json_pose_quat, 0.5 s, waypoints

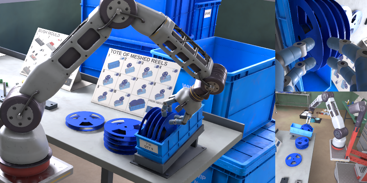R 720 -285 221, 15 64 -75, -14 77 62, 18, tips 18 -17 146, 18 17 147, -18 17 147, -18 -17 147. Base. Camera -471 -952 802, 77 53 -35, 59 -80 8
{"arm": {"position": [0.720, -0.285, 0.221], "rotation": [0.096, -0.042, 0.936, 0.337], "gripper": 0.018, "thumb": [0.018, -0.017, 0.146], "index": [0.018, 0.017, 0.147], "middle": [-0.018, 0.017, 0.147], "ring": [-0.018, -0.017, 0.147]}, "base": [0.000, 0.000, 0.000]}

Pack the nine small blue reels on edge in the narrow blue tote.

{"arm": {"position": [0.735, -0.198, 0.245], "rotation": [0.068, 0.006, 0.969, 0.236], "thumb": [0.018, -0.018, 0.146], "index": [0.018, 0.017, 0.146], "ring": [-0.018, -0.018, 0.146]}}
